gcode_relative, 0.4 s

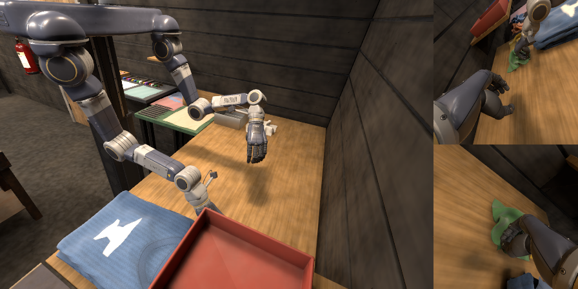R 548 -162 822, 3 -1 -100, 98 -17 3, 0, tips 17 45 121, 21 54 124, 4 57 124, -13 54 122, -28 55 109. L 547 113 984, 3 -6 -100, -43 90 -7, 34, tips 15 -22 124, 21 -71 125, 4 -72 125, -12 -72 122, -28 -75 109. Base. Camera 701 -535 1469, -36 75 -55, 89 46 5

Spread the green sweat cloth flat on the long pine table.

T1 G91 G1 X-4.2 Y10.4 Z29.4 A0.0 B0.0 C0.0 S0.2
T1 M100 (thumb) 0.1 1.2 -0.6
T1 M100 (ring) 0.0 -1.1 0.1
T1 M100 (little) -0.1 -0.9 0.0
T2 G91 G1 X0.0 Y0.0 Z0.0 A0.0 B0.0 C0.0 S34.5
